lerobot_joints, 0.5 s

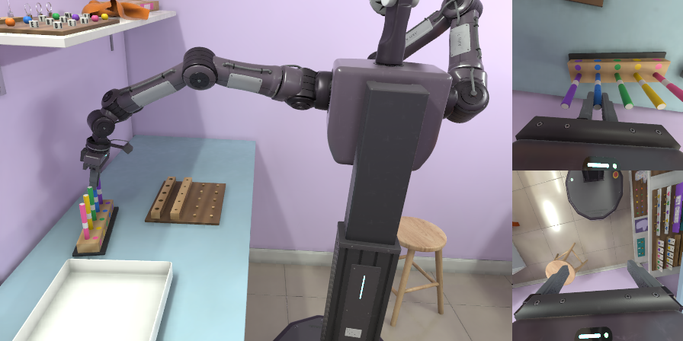R joints 144 1 -133 118 -32 33 -158, 375 -5 243, 0 0 -100, 0 100 0, 110. L joints 55 114 -117 50 -36 36 149, -45 850 143, -4 21 -98, -98 -20 0, 14. Torso joints 772. Base. Camera -1087 207 730, 90 11 -42, 14 -99 5
{"right_j1.pos": 144.2, "right_j2.pos": 1.5, "right_j3.pos": -132.6, "right_j4.pos": 117.7, "right_j5.pos": -31.9, "right_j6.pos": 32.8, "right_j7.pos": -157.7, "right_grip.pos": 100, "left_j1.pos": 55.4, "left_j2.pos": 114.5, "left_j3.pos": -117.2, "left_j4.pos": 50.3, "left_j5.pos": -35.8, "left_j6.pos": 35.5, "left_j7.pos": 149.1, "left_grip.pos": 13, "t1.pos": 771.7, "forward.pos": 0.0, "left.pos": 0.0, "turn_left.pos": 0.0}

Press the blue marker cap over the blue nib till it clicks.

{"right_j1.pos": 144.1, "right_j2.pos": 0.7, "right_j3.pos": -131.9, "right_j4.pos": 117.0, "right_j5.pos": -32.2, "right_j6.pos": 33.3, "right_j7.pos": -157.1, "right_grip.pos": 100, "left_j1.pos": 60.4, "left_j2.pos": 110.5, "left_j3.pos": -125.0, "left_j4.pos": 45.3, "left_j5.pos": -33.4, "left_j6.pos": 38.5, "left_j7.pos": 150.7, "left_grip.pos": 0, "t1.pos": 770.6, "forward.pos": 0.1, "left.pos": -0.1, "turn_left.pos": 0.0}
